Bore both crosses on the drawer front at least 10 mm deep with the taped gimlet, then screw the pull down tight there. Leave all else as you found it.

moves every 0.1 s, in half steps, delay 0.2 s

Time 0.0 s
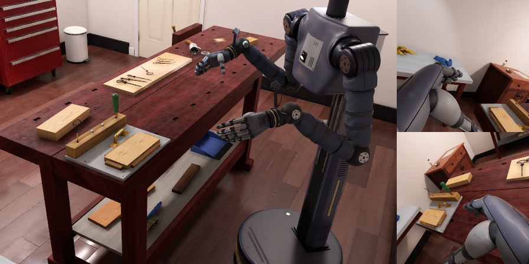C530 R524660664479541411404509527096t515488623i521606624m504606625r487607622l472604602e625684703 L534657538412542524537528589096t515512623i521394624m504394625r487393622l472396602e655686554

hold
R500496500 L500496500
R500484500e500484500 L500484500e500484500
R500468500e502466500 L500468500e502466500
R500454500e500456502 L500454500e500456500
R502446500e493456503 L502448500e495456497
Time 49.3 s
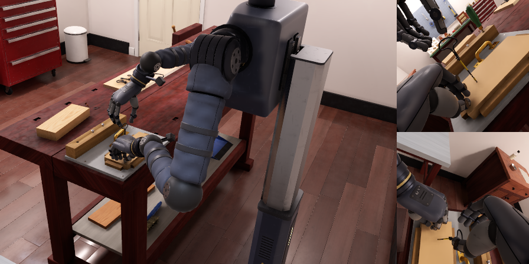C530 R448671560500600501423501437029t515525624i521569626m504569626r488570622l473571610e522624633 L449702549474592528563538432001t514461624i521445626m504445625r488444622l472442609e501653443

R501502504499410498500
R499502504500406498500
R499502504500402500500
R499500506500392500500
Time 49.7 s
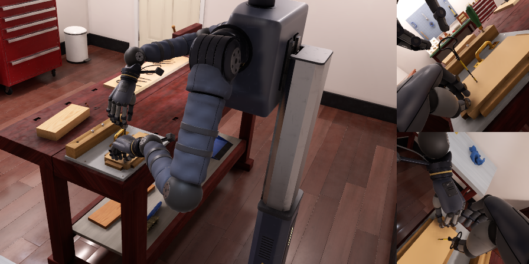C530 R449671561500600501479501402029t515525624i521569626m504569626r488570622l473572610e515617633 L449702549474592528563538432001t515461624i521445626m504445625r488444622l472442609e501653443

R499500506498398500500e433476427
R498500501498440500500
hold
R500500502502498500500
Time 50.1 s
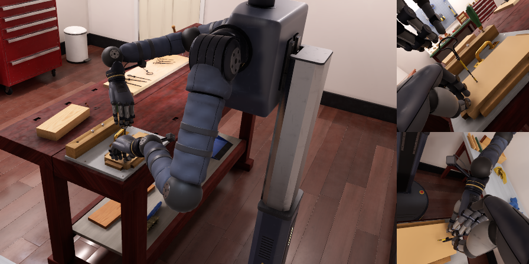C530 R449671562500600499549499413029t515525624i521569626m504569626r488570622l473572610e503613619 L449702549474592528563538432001t515461624i521445626m504445625r488444622l472442609e501653443

R499500504
R497506505498494500500 Lt500518503
R490526516488478499500
R486540524482466498500t500504500i500495500m500494500r500495500l500495500
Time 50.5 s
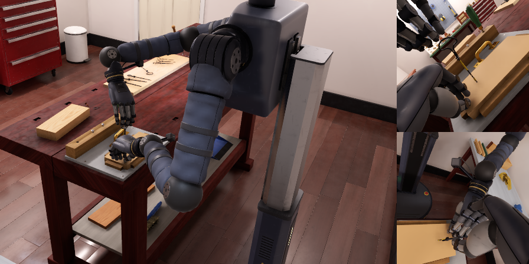C530 R449671562500600500552500414029t515525624i521569626m504569626r488570622l473572610e501612617 L449702549474592528563538432001t514461624i521445626m504445625r488444622l472442609e501653443

R492542515488478499500
R498538501496492501500t500504500i500494500m500494500r500494500l500495500
R500526498t500504500i500494500m500494500r500494500l500494500
R498514500i500494500m500494500r500494500l500494500
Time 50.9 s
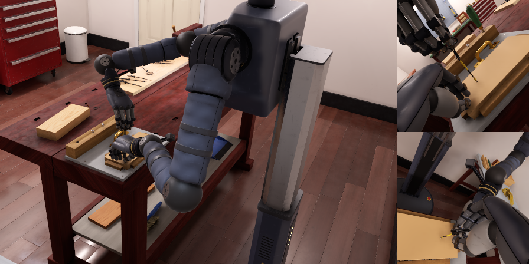C530 R447679565501600490565492424021t515528624i521565626m504564626r488565622l473567610e499615611 L449702549474592528563538432001t515461624i521445626m504445625r488444622l472442609e501653443

R498506500500502500500t500503500i500494499m500494499r500494500l500494500
R498502500500504498500t500504500i500494499m500494499r500494500l500494500
R500500500500504498500i500495500m500494500r500494500l500494500
R500500500500504500500t500504500r500494500l500494500
